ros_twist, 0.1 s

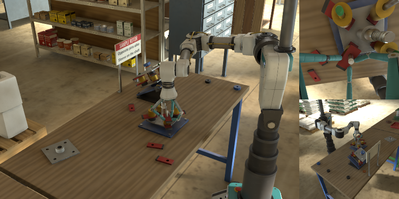R 485 22 59, -6 6 -100, -90 -43 3, 33, tips 0 -29 166, 16 12 166, -16 10 166. Base. Camera 317 1476 988, 16 -86 -48, -98 -18 -1

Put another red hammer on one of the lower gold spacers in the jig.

twist: {linear: {x: 0.001, y: -0.001, z: 0.031}, angular: {x: 0.00, y: 0.00, z: 0.00}}
gripper: {position: 0.035}
thumb: {thumb_x: 0.000, thumb_y: -0.011, thumb_z: 0.029}
index: {index_x: 0.000, index_y: 0.000, index_z: 0.000}
middle: {middle_x: 0.000, middle_y: 0.000, middle_z: 0.000}
cmd_vel: {linear: {x: 0.000, y: 0.000}, angular: {z: 0.00}}
